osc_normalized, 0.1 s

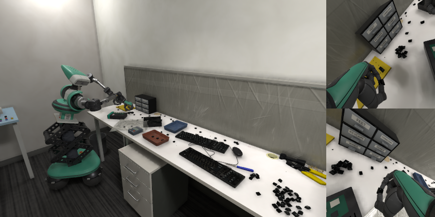R 549 -346 87, 1 0 -100, 97 -25 1, 4, tips 18 33 106, 18 59 108, 7 45 64, -11 42 58, -22 42 52. L 545 -55 81, -1 0 -100, -97 24 1, 3, tips 17 -33 106, 18 -59 108, 7 -44 64, -10 -41 57, -22 -41 52. Base. Camera -204 -1925 702, 57 75 -33, 79 -61 -1

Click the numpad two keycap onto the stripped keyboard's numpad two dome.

[0.000, 0.000, 0.000, 0.000, 0.000, 0.000, 0.99, 0.000, 0.000, 0.000, 0.000, 0.000, 0.000, 0.000, 0.000, 0.000, 0.000, 0.000, 0.000, 0.000, 0.000, 0.000, 0.000, 0.000, 0.000, 0.000, 0.000, 0.000, 1.00, 0.000, 0.000, 0.000, 0.000, 0.000, 0.000, 0.000, 0.000, 0.000, 0.000, 0.000, 0.000, 0.000, 0.000, 0.000, -0.006, -0.019, 0.000]
